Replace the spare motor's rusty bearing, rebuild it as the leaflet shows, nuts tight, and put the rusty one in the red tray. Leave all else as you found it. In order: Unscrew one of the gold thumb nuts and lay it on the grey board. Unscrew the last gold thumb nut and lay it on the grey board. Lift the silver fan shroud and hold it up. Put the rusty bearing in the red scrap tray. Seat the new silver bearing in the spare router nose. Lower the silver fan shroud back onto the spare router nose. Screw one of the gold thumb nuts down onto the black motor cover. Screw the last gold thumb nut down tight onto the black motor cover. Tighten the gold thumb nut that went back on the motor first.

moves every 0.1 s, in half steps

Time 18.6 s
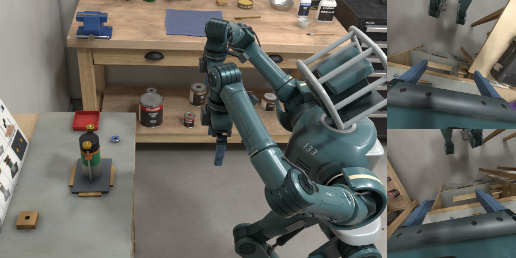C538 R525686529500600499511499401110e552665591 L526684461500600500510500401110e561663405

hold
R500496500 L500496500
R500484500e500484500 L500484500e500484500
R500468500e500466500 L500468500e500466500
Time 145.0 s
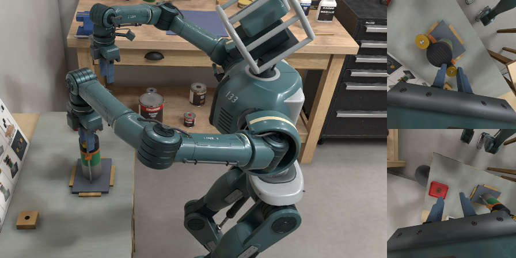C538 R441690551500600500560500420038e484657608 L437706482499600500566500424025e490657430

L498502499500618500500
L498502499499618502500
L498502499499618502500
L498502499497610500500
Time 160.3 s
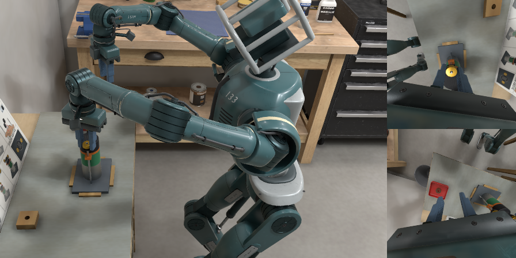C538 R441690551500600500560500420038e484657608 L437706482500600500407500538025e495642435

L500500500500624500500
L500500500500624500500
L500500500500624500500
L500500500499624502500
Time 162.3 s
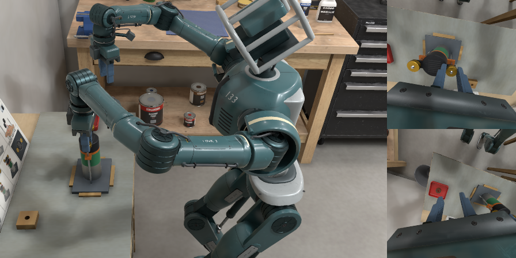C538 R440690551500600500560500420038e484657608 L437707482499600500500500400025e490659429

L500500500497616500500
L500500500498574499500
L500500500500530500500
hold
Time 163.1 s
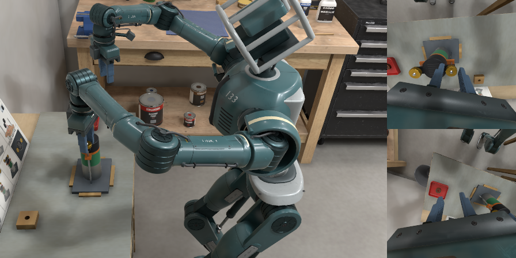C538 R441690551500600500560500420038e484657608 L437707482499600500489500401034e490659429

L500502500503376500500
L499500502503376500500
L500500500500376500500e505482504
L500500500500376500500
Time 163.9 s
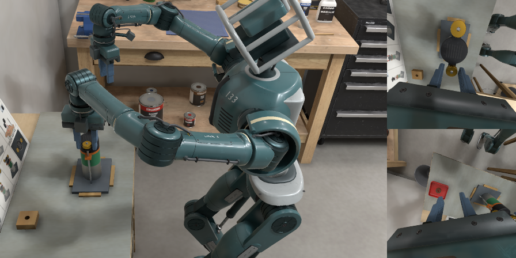C538 R440690551500600500560500420038e484657608 L437707482500600500600500510034e491655430

L500500500502376501500e505480504
L500500500502376501500
L500500500500376500500
L500500500500378500500
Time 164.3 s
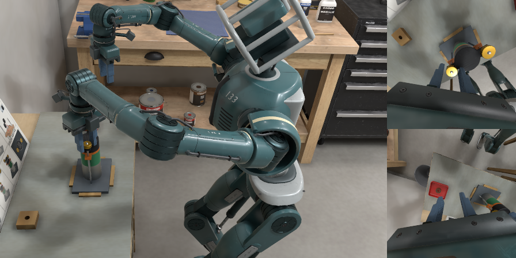C538 R441690551500600500560500420038e484657608 L437707482499600500564501577034e492651431

L500500500502376501500
L500500500502376501500
L500500500503376500500e506478508
L500500500501376498500
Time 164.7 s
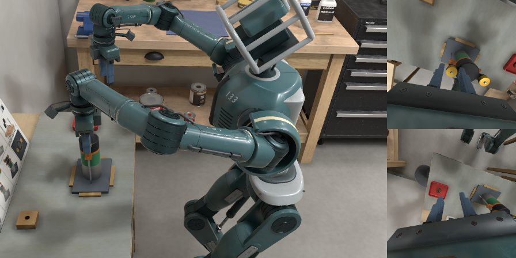C538 R440690551500600500560500420038e484657608 L437707482499600500471500596034e493648432

L500498500500376500500
L500500500500376500500
L500500500502378501500
L500500500502378501500
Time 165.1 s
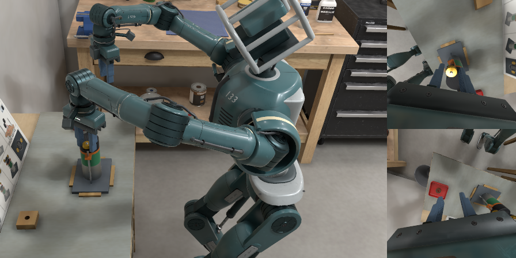C538 R440690551500600500560500420038e484657608 L437707482499600500408499538034e494644434

L500500500503376500500
L500500500501376498500
L498500499500392500485e508476518
L500500500500474500500
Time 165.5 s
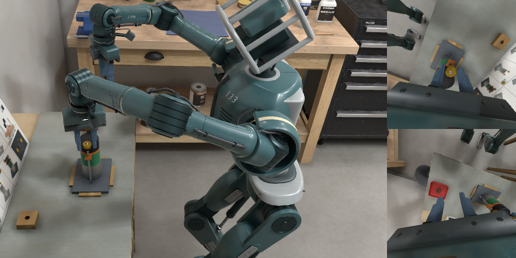C538 R440690551500600500560500420038e484657608 L437707482499600500406499466030e495640437

L500500500500564500500
L498500499500612500500
L500500500500622500500
L500500500498622499493
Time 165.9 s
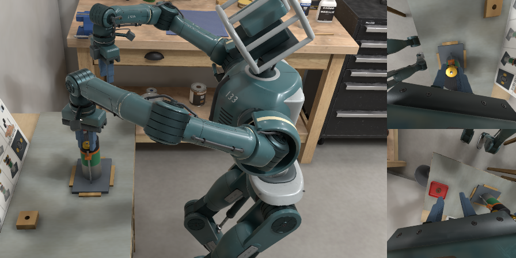C538 R440690551500600500560500420038e484657608 L437707482499600500407499537024e494643434

L500500500498622499504
L500500500500622500500
L500500500500622500500e495514493
L500500500499622502500
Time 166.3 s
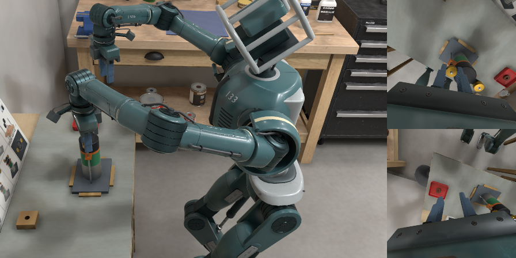C538 R440690551500600500560500420038e484657608 L437707482500600500468499595024e493647432

L500500500499622502500
L500498500497622500500
L500498500497622500500
L500500500497622500500
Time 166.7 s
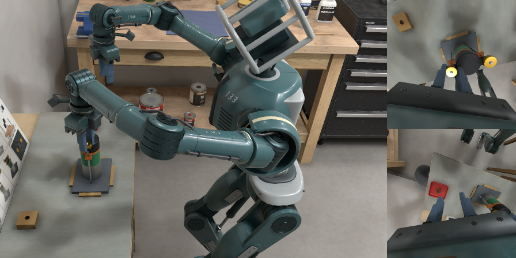C538 R440690551500600500560500420038e484657608 L437707482499600500552500586024e492651431

L501500498499622502500e497508497
L501500498500624500500
L501500498497624500500
L500500500497622500500
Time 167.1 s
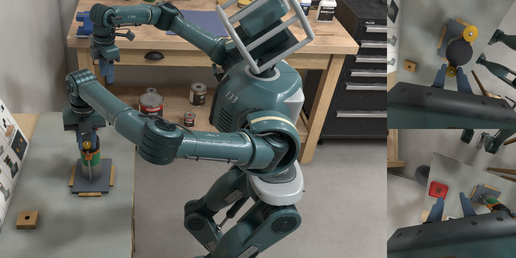C538 R440690551500600500560500420038e484657608 L437707482499600500597500525024e491653430

L500500500497622500500
L500500500500622500500
L500500500500622500500
L498500499500622500500e498506499
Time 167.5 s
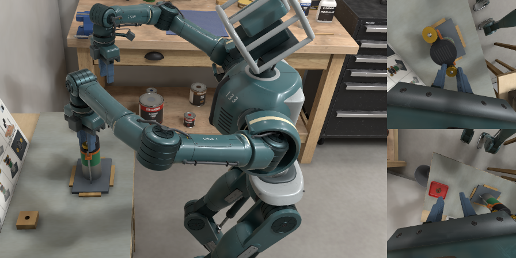C538 R440690551500600500560500420038e484657608 L437707482500600500575501434024e490657430

L498500499497614500500
L500500500499574502500
L500500500500532500500
hold
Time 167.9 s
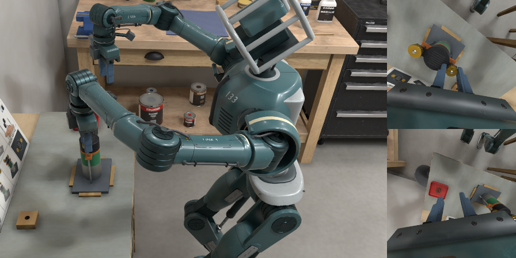C538 R440690551500600500560500420038e484657608 L437707482499600500541500409025e490657429

hold
L500500500500502500515
L500500500500502500513
hold
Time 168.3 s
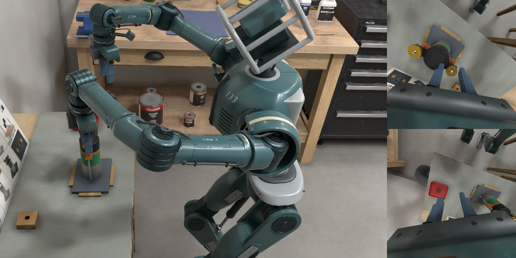C538 R440690551500600500560500420038e484657608 L437707482499600500540500408035e490658430

hold
L502496501
L502482501
L501466498
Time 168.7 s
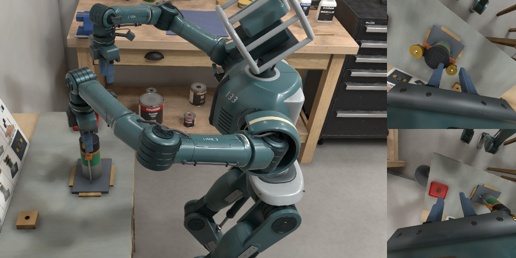C538 R440690551500600500560500420038e484657608 L437705482500600500540500408038e490657430

L504448493
R500500497500500500497 L510442482500504500540
R499500480 L528452456500510500540
R494500458 L545470430500516500538
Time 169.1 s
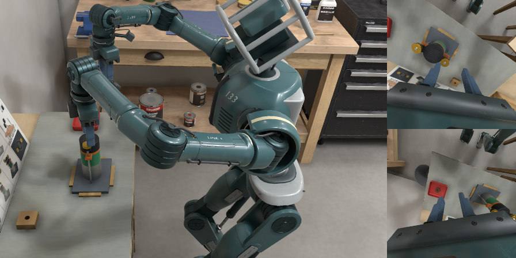C538 R440690550500600500560500420035e484657607 L440695478499600500536500407051e493653427

R491502425 L554480414500520500500
R488502404 L557480411498520499500
R486504389 L558480413498520499500e560500425
R485504383 L558482413498520499500e562504429
